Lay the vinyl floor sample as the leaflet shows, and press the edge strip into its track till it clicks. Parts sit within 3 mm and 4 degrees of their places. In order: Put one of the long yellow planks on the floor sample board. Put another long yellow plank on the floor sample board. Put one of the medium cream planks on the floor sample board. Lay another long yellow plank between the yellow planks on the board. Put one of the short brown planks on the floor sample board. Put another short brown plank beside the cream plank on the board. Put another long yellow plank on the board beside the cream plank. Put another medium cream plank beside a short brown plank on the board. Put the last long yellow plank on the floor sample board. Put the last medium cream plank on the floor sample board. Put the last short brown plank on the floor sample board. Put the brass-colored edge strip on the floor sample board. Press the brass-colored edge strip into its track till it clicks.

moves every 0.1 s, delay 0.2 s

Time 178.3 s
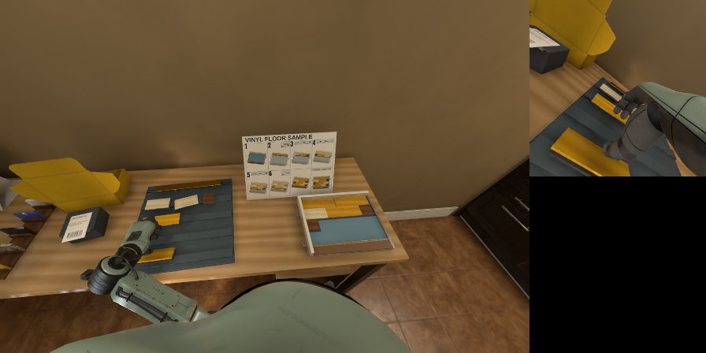C548 R394679332496596527486473595061t519516649i531597650m508596649r487549580e479660257 E523549

R499503507499500500500
R498506513498500500500
R498509515498500499500
R498511513498500500500
R499512509498500500500
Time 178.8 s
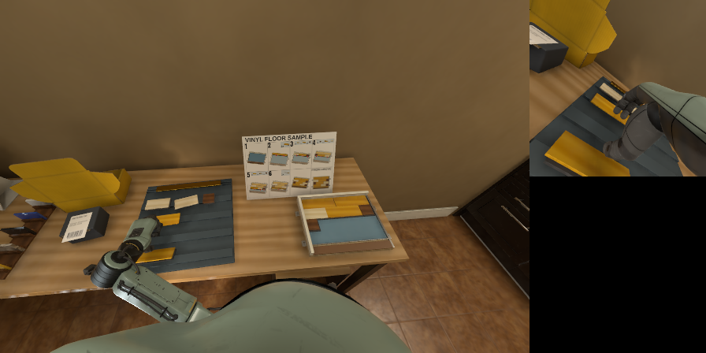C548 R393681336496597525486475596061t519516649i531597650m508596649r487549580e478660258 E523549

R500512505498500500500
R500510501
R500508500499500500500
R500506499
R501504498498500500500
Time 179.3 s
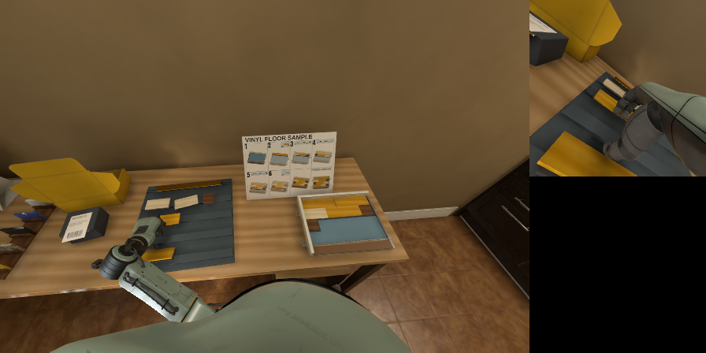C548 R392687339497598521486478597061t519516649i531597650m508596649r487549580e477659260 E523549

R501504497496500499500
R501504496495500499500t501497500
R501504494496500499500
R501503493496500499500t501493500
R501503493t500491500
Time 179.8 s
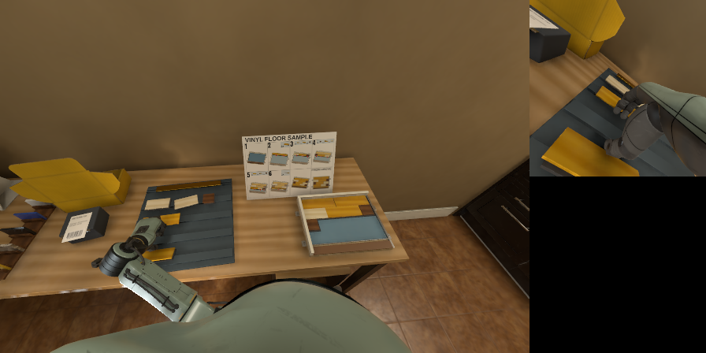C548 R393688338497599515486484598056t519521648i531597650m508596649r487549580e476659261 E523549

R501502495498500500500t500491500
R501500495t500491500
R501498496t500492500
R500495496t499494500
R500493496
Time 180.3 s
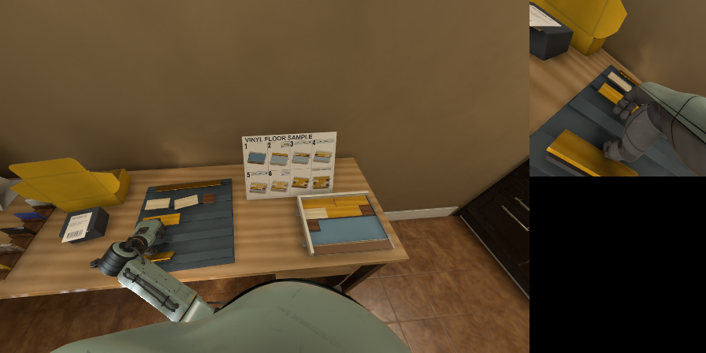C548 R393688335498599511486489598063t520514648i531597650m508596649r487549580e476659261 E523549

R501494497t499498501
R501495497
R500496498t500500501
Rt500501500
R500496501501500500500t500501500
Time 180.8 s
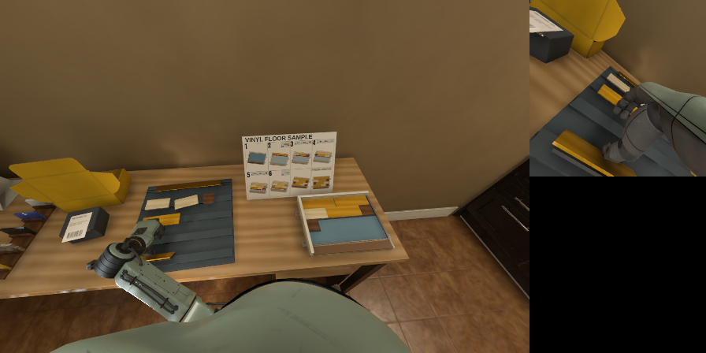C548 R393685333498599512486488598065t519512649i531597650m508596649r487549580e476659260 E523549

R500492501503500500500t500502500
R500489499503500500500
R501489497502500500500t500502499
R500493498
R500498499501500500500t500501500
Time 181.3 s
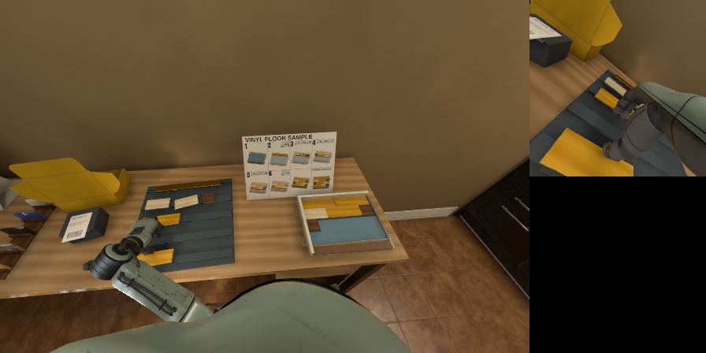C548 R393681333498599515486485598063t519514649i531597650m508596649r487549580e476659260 E523549

hold
hold
R502499493499500500500t500499500i500502500m500503500
R503498485498499500500t500495500i500505500m500506500
R503499481497499499500t500492500i500507500m500508500
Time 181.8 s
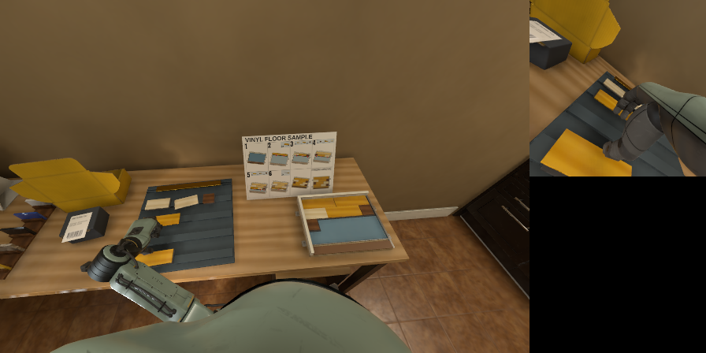C548 R393680332498599516486484598062t519515649i531597650m508596649r487549580e476659260 E523549

R503500479496499499500t500494500i500506500
R502502478495499499500
R503504480494499499500
R503503485495499499500
R502502490497499499500
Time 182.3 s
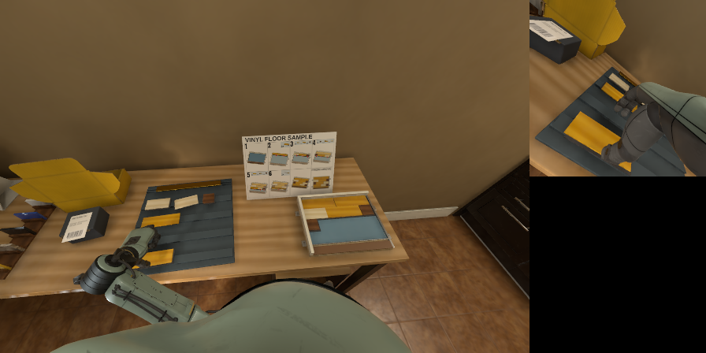C548 R395680321499600509484491598077t519508649i531604650m508605649r487549580e478660257 E523549

R501501495
hold
R500500500
hold
R500501500t500502500i500498500m500498500
R499508500t500505500i500495500m500495500
R499515500t500508500i500492500m500492500
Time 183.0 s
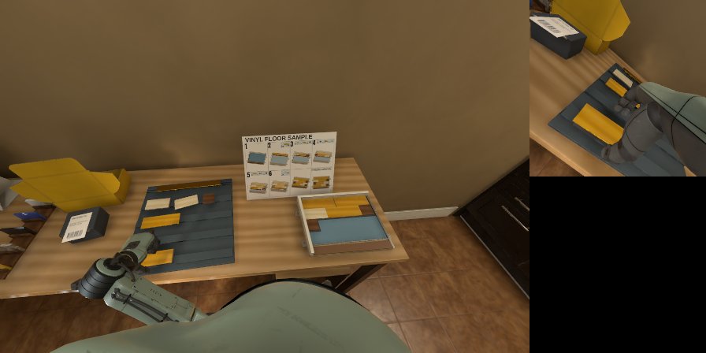C548 R396681317499600505483495598077t519508649i531605650m508605649r487549580e479661256 E523549

R500516500t500510500i500490500m500490500
R500513500t500510500i500489500m500489500
R500508500t500500499i500499500m500499500
R500505500t500503500i500498500m500499500r500500498
Rt501508499i500497499m500498499r500500496
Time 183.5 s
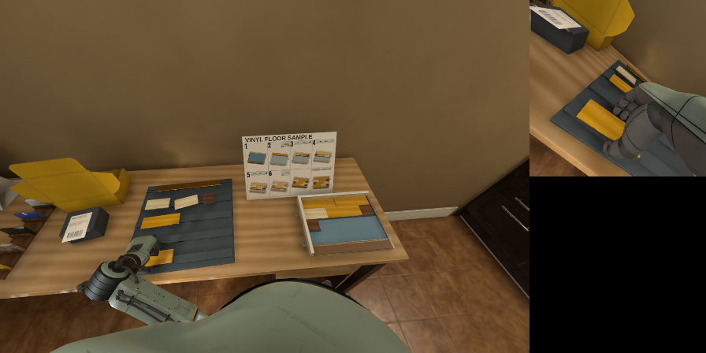C548 R396688317500600505483495598055t519519649i531593650m508593650r487549580e481661255 E523549

Rt501510499i500495499m500495499
Rt501510499i500494500m500494500r500500496
Ri499494500m500494500r500500497
Rt500510499r500500497
Rm500495499r500500497
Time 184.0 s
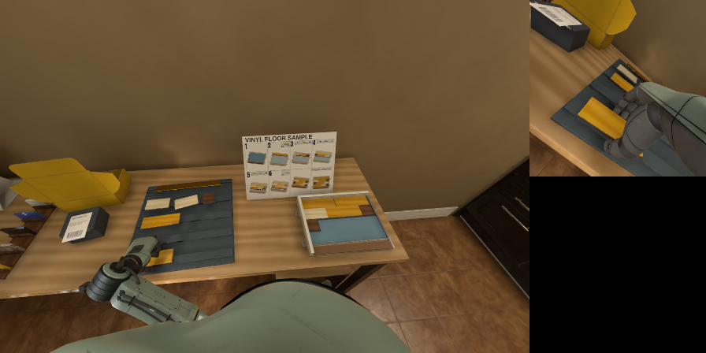C548 R396689317500600505483495598053t520520649i531592650m508592649r487549576e481661255 E523549

Rr500501497
hold
Rr500501497
R501496499
R501491499
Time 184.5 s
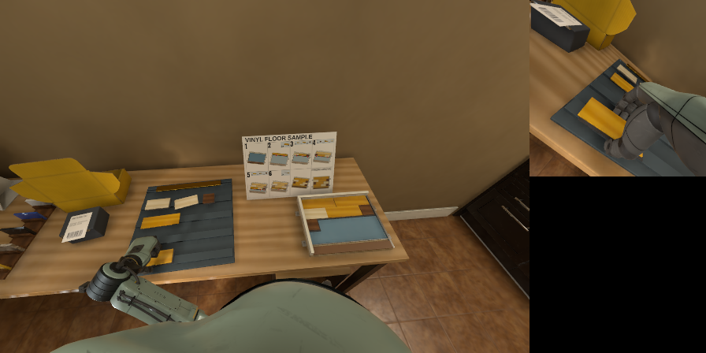C548 R396689317499600505483495598052t519520649i530591650m508591650r487550571e481661255 E523549

R500482500t501510499i500495499r500501498
R502474501
R515471504499500500500
R530474507
R543482510499499500500
